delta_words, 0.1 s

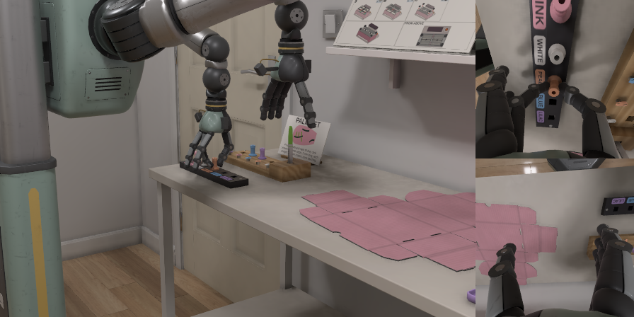R 122 239 1433, 0 100 0, -57 0 82, 126, tips 0 -75 145, 23 74 147, 0 74 147, -23 74 147. L -66 407 1685, -3 100 -2, 83 3 55, 12, tips 0 15 145, 23 -78 145, 0 -15 147, -23 -78 145. Base. Camera 448, 0 23 97, 100 1 0

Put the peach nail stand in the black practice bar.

R down 1t500500500i500500500m500500500r500500500 L down 1 tipaway 0 open 7t500506500i500496498m500495500r500496498 B500500500
